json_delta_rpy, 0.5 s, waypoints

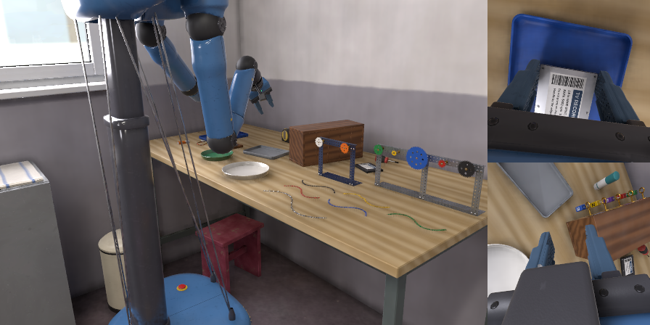R 456 2 1047, 58 28 -77, 81 -30 50, 42. L 640 562 837, 36 -1 -93, -2 -100 0, 69. Base. Camera -526 -1301 1301, 53 80 -29, 83 -56 -3

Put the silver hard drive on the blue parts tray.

{"right": {"position": {"x": -0.2, "y": -0.4, "z": 0.1}, "rotation": {"roll": 0.2, "pitch": 0.3, "yaw": 0.0}}, "left": {"position": {"x": 0.6, "y": 0.4, "z": -13.4}, "rotation": {"roll": 0.1, "pitch": 0.0, "yaw": 0.0}, "grip": 0.59}, "base": {"forward": 0.1, "left": -0.1, "turn_left": 0.0}}
